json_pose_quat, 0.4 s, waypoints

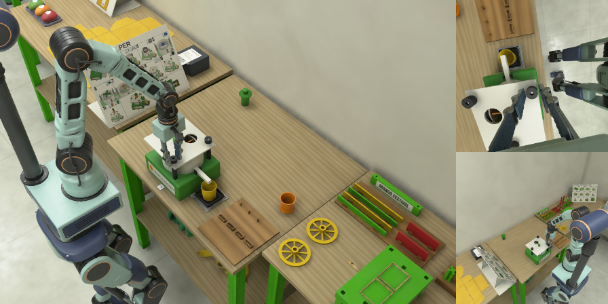R 334 -59 976, 1 0 -100, -100 -10 -1, 35. Base. Camera -288 -1111 2264, 44 53 -72, 77 -64 0
{"arm": {"position": [0.334, -0.059, 0.976], "rotation": [0.000, -0.741, 0.672, -0.004], "gripper": 0.035}, "base": [0.000, 0.000, 0.000]}

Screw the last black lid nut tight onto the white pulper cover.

{"arm": {"position": [0.334, -0.060, 0.976], "rotation": [-0.002, -0.967, 0.254, -0.002]}}
